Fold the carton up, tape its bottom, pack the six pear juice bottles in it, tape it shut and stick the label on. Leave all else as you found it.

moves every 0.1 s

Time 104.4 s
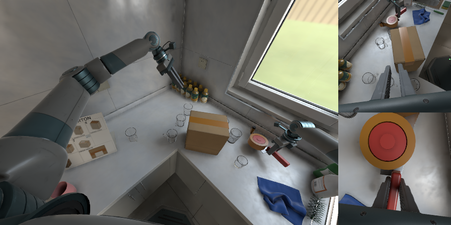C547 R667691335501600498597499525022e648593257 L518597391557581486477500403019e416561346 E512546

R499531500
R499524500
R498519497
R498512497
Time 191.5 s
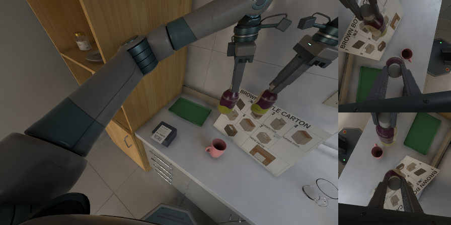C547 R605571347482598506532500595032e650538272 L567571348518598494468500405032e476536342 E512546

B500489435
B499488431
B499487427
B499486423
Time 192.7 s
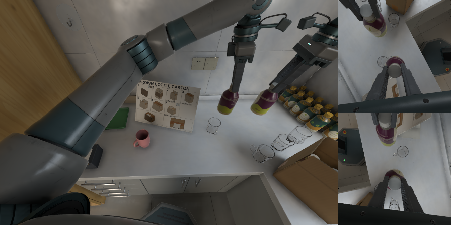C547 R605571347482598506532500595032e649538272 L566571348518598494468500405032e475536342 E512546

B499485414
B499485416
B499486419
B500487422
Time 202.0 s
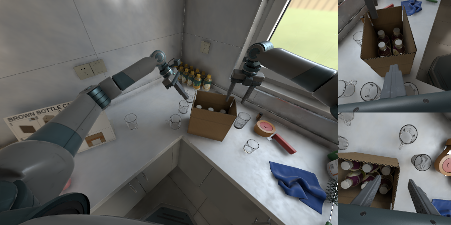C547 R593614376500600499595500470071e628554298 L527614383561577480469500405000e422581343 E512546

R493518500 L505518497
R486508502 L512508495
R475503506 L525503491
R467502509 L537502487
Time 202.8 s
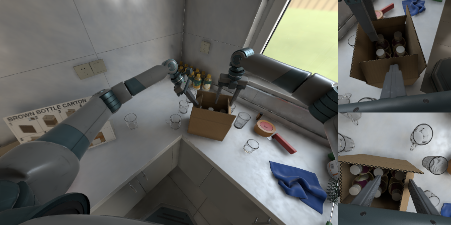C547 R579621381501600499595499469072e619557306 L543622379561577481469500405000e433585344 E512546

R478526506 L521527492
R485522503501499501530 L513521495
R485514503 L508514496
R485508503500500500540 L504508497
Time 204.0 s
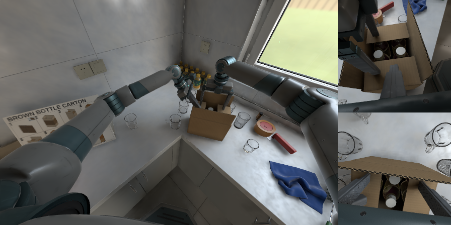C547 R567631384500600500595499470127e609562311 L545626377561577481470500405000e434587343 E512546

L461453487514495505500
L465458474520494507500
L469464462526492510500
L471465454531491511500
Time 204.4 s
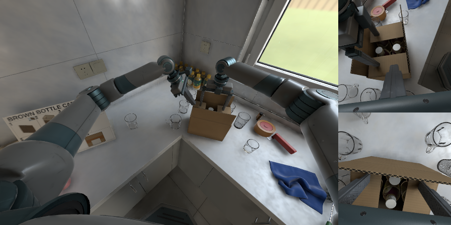C547 R568631385500600500595500470127e610563311 L534612372556583499475516405000e420580343 E512546

L476468451534490512500
L491478455534490512500
L511492462534490512500
L534506468534489512500
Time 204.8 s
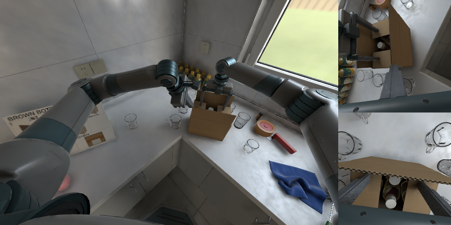C547 R568631385501600500595499470127e610563311 L530605359544583535481547414000e420572345 E512546

L551515471535489512500
L561520473535489512500
L561522476532491510500
L551522484523494507500
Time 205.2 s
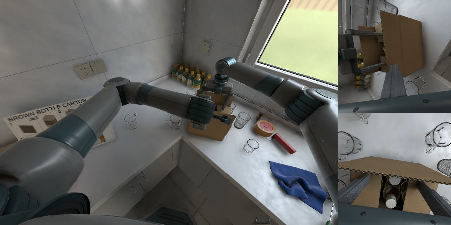C547 R567632385500600500595500470127e609563311 L546611351528569567482572433000e453574347 E512546

R498503499500500500500 L538519494e557507488
L523513505
L514507514
L511504525501500500500
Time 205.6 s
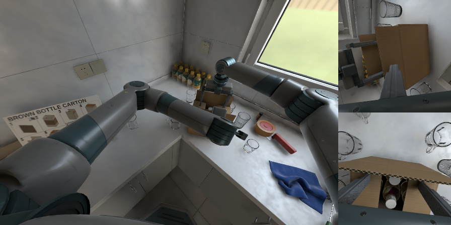C547 R567632385501600500595499470127e609563311 L556616350524562575481579441000e467575344 E512546

L511504534
L512509540
L512516541
L510526537
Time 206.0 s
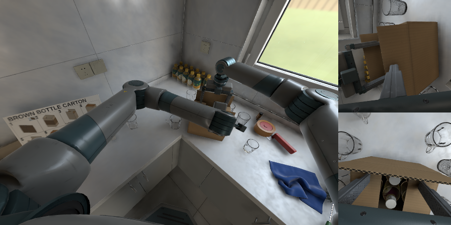C547 R567632385501600500595499470127e609563311 L560618361524561575481579442000e467575344 E512546

R498500499 L508533530
R498491499 L505532521
R498476499500500501484 L502527513
R498454500e499474503 L501517507
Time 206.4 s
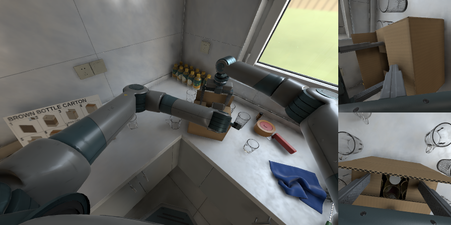C547 R567630385500600500595500470113e609562311 L562627368524561575481579442000e466579343 E512546

R501434502500500500473
R502428507
R504436514500500500473
R508456528
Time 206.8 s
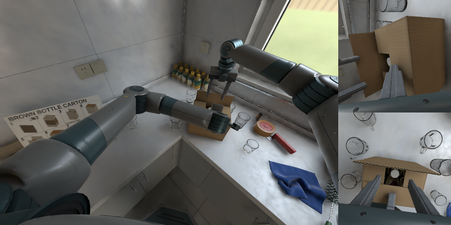C547 R568610387500600500595500470060e609551313 L563629369524561575481579442000e466580343 E512546

R512475540
R514493545500500500492
R512509541
R509523529
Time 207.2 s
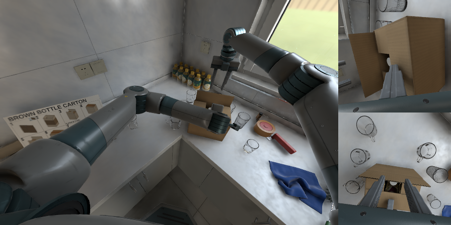C547 R572605399499600499595501470051e596547318 L563629369524561575481579442000e466580343 E512546

R504535512
R500537495e506520498 Le499502500
R495528478e529517491
R491516466
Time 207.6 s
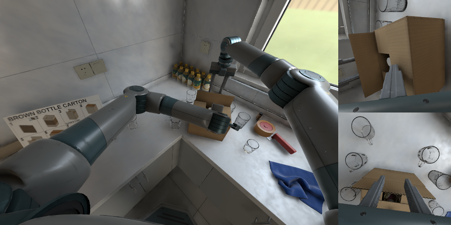C547 R572615400500600500595500470051e595552318 L563628369524561575481579442000e466580343 E512546

R488509460500500500500
R487511458
R487519460
R488526464
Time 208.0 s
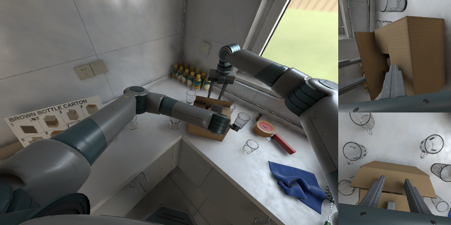C547 R569619389501600501595500469051e607557313 L563630369524561575481579442000e466581343 E512546

R490533471e515519491
R493535479
R495530486
R497523492
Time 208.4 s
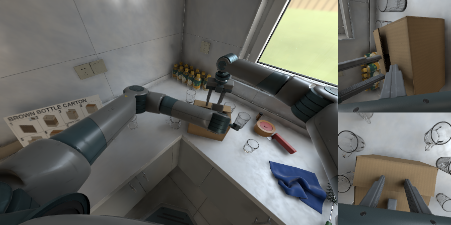C547 R566627382500600501595500470051e612560310 L563628369524561575481579442000e466580343 E512546

hold
R499508497
hold
hold
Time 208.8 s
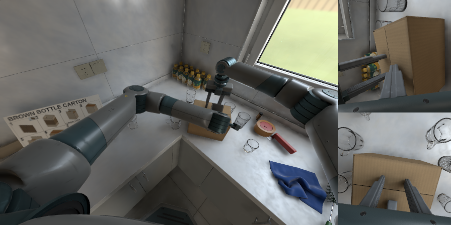C547 R566630381500600501595500470051e612562310 L563628369524561575481579442000e466580343 E512546

R501493498
R503481497 L499503502
R509461496 L498494499
R517447494 L496483496499500500514e497487504
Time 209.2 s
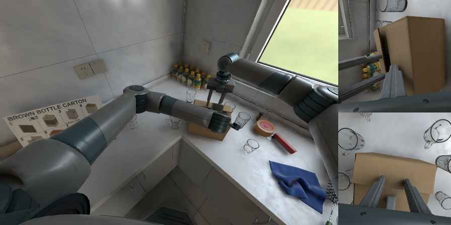C547 R567624380500600500595500470052e613560309 L563628368524561575481579442000e466580343 E512546

R533445489 L493468493495501499508
R548450483500499500500 L490458491490502498509
R562458478500496500500e539478473 L487460495483504496500e485481506
R571463476500493500505 L485469503478506494515e459482510
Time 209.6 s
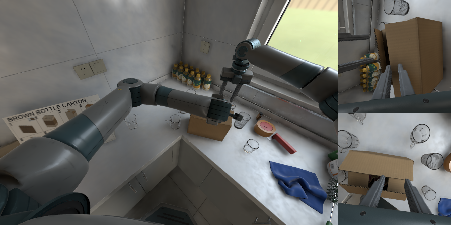C547 R582609376500600500596500472051e622552303 L560617367527569568481573434031e462573345 E512546

R578472475499489500500 L484481511472508492500
R581481475499487500500 L481486517468510490515
R582494475499485499500 L481488518464510489500
R583506474500485499500 L481488518463510489514
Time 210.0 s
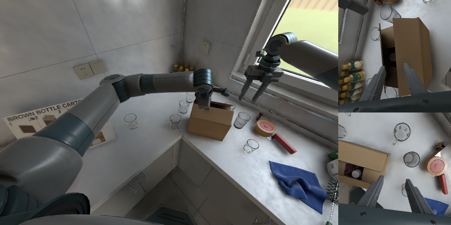C547 R607604368500600500599500485056e636549291 L555613372538584538479548415061e446570348 E512546

R582517474500485499500e534509462 L481487518464510489500
R581526474500485499500e530512463 L481486517465510489510
R579533474500485499500e526514465 L479486517468509489500
R576539475500485499505e522517468 L474487516472508490505
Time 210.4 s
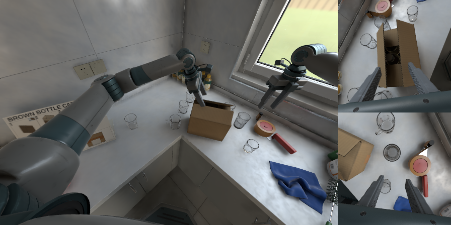C547 R632612361500600500600500501056e646552278 L549610378549587502474517405077e438571348 E512546

R573544477500486500500e518517471 L460489516477506492500
R570549478500487500500 L447491516483505494500
R566554479500488499500 L446493514489503496500
R562559479500488499500 L455495510
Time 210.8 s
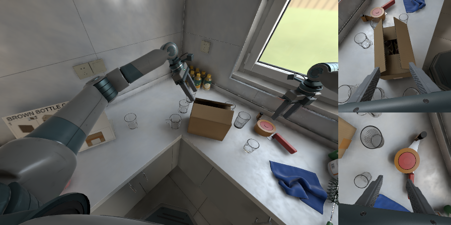C547 R653627354499600499599501515061e652557269 L534606383554582484470501405077e431572347 E512546

R556561481501489499500 L472498505
R551561482501490499500
R541551486501493499503
R529538490501495499500
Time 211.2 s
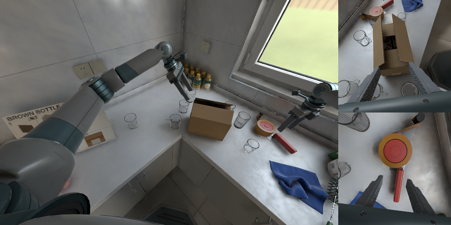C547 R669645349499600499597501525064e653565266 L530606384554582482469500405077e426572346 E512546

R516522494
R506510497500498499495
hold
L498499499
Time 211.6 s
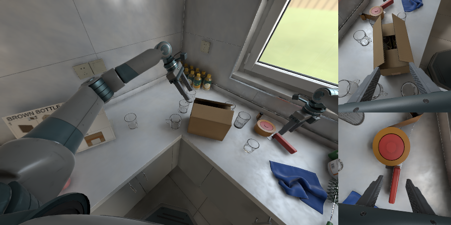C547 R672649348500600500596500527059e653567266 L530606384554582482469500405077e426572346 E512546

hold
hold
hold
R499498499
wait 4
R498498499 L498499499
hold
hold
hold
R499504499
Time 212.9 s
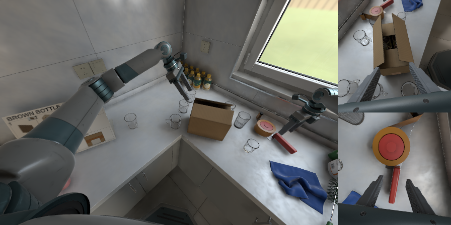C547 R672649348500600500596500527059e653567266 L529606384554582482469500405077e426572346 E512546

R499512499
R500526499
R500537499500501500500e489517512
R501544499e487519513
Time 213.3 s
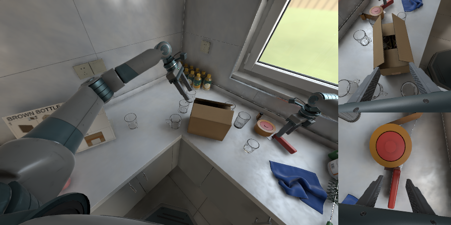C547 R672657348500600499596500527059e651571267 L529607384554582482469500405077e426573346 E512546

R501545499
R501537499
R500527498
R500515499
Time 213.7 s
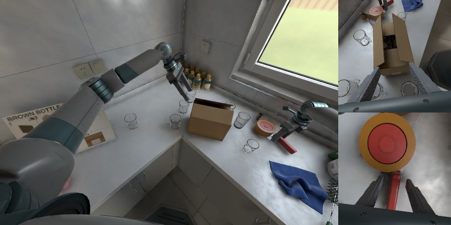C547 R673669348500600499596501527059e648576270 L529607384554582482469500405077e426573346 E512546

R499507499
hold
hold
hold
R499498499500500500460
